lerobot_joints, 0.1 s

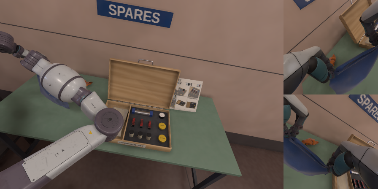R joints 112 17 -73 112 55 -100 76, 646 145 340, 1 0 -100, 99 17 1, 0, tips 21 46 154, 30 61 154, 7 59 154. L joints 143 77 -107 123 74 -70 49, 642 360 341, -1 0 -100, -100 0 1, 0, tips 22 -44 154, 30 -62 155, 7 -61 154. Torso joints 456. Base. Camera 296 -562 928, 67 31 -67, 52 -84 13
{"right_j1.pos": 111.6, "right_j2.pos": 17.1, "right_j3.pos": -72.9, "right_j4.pos": 112.2, "right_j5.pos": 54.6, "right_j6.pos": -99.9, "right_j7.pos": 76.3, "right_grip.pos": 0, "right_thumb_x.pos": 20.7, "right_thumb_y.pos": 45.9, "right_thumb_z.pos": 154.0, "right_index_x.pos": 30.0, "right_index_y.pos": 61.1, "right_index_z.pos": 154.5, "right_middle_x.pos": 7.1, "right_middle_y.pos": 59.0, "right_middle_z.pos": 154.0, "left_j1.pos": 143.3, "left_j2.pos": 77.2, "left_j3.pos": -106.5, "left_j4.pos": 123.1, "left_j5.pos": 74.2, "left_j6.pos": -70.4, "left_j7.pos": 48.8, "left_grip.pos": 0, "left_thumb_x.pos": 21.8, "left_thumb_y.pos": -44.1, "left_thumb_z.pos": 153.6, "left_index_x.pos": 30.2, "left_index_y.pos": -61.6, "left_index_z.pos": 154.6, "left_middle_x.pos": 7.4, "left_middle_y.pos": -61.2, "left_middle_z.pos": 153.8, "t1.pos": 456.1, "forward.pos": 0.0, "left.pos": 0.0, "turn_left.pos": 0.0}

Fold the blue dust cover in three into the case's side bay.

{"right_j1.pos": 112.7, "right_j2.pos": 20.1, "right_j3.pos": -73.5, "right_j4.pos": 114.3, "right_j5.pos": 55.6, "right_j6.pos": -102.2, "right_j7.pos": 80.6, "right_grip.pos": 0, "right_thumb_x.pos": 26.2, "right_thumb_y.pos": 86.9, "right_thumb_z.pos": 134.8, "right_index_x.pos": 27.6, "right_index_y.pos": 35.0, "right_index_z.pos": 141.5, "right_middle_x.pos": 7.0, "right_middle_y.pos": 47.6, "right_middle_z.pos": 147.4, "left_j1.pos": 142.4, "left_j2.pos": 72.5, "left_j3.pos": -106.4, "left_j4.pos": 120.7, "left_j5.pos": 76.1, "left_j6.pos": -67.4, "left_j7.pos": 46.1, "left_grip.pos": 0, "left_thumb_x.pos": 26.0, "left_thumb_y.pos": -84.0, "left_thumb_z.pos": 135.3, "left_index_x.pos": 27.9, "left_index_y.pos": -35.7, "left_index_z.pos": 141.6, "left_middle_x.pos": 7.1, "left_middle_y.pos": -49.5, "left_middle_z.pos": 147.5, "t1.pos": 455.2, "forward.pos": 0.0, "left.pos": 0.0, "turn_left.pos": 0.0}
